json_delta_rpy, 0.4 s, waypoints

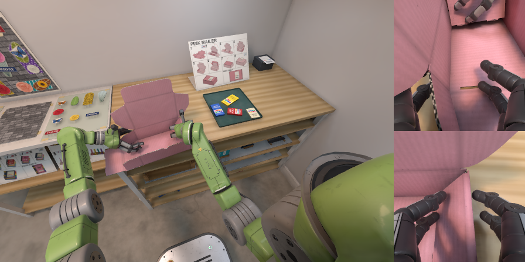R 626 -117 868, 75 4 -66, 6 -100 0, 36, tips 19 -25 146, 18 26 147, -18 41 147, -18 -41 147. L 633 95 856, 10 -85 -52, -99 -2 -16, 60, tips 18 38 146, 18 -38 146, -18 -38 146, -18 39 146. Base. Head -19 50. Camera 103 -25 1463, 61 -21 -76, -32 -95 0

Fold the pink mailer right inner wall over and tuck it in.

{"right": {"position": {"x": 3.4, "y": -6.0, "z": -6.7}, "rotation": {"roll": 0.1, "pitch": -1.1, "yaw": -0.2}, "grip": 0.18, "thumb": {"thumb_x": 0.0, "thumb_y": 5.1, "thumb_z": 0.0}, "index": {"index_x": 0.0, "index_y": -7.9, "index_z": 0.0}, "middle": {"middle_x": 0.0, "middle_y": 0.1, "middle_z": -0.7}, "ring": {"ring_x": 0.0, "ring_y": 1.3, "ring_z": 0.0}}, "left": {"position": {"x": -2.5, "y": 0.1, "z": -11.4}, "rotation": {"roll": 0.6, "pitch": -0.4, "yaw": -0.4}, "grip": 0.36, "thumb": {"thumb_x": 0.0, "thumb_y": 0.1, "thumb_z": 0.0}, "index": {"index_x": 0.0, "index_y": 6.8, "index_z": -0.5}, "middle": {"middle_x": 0.0, "middle_y": -0.1, "middle_z": 0.4}, "ring": {"ring_x": 0.0, "ring_y": 8.1, "ring_z": 1.9}}, "base": {"forward": -0.1, "left": 0.0, "turn_left": 0.0}, "head": {"pan": 0.1, "tilt": 0.0}}
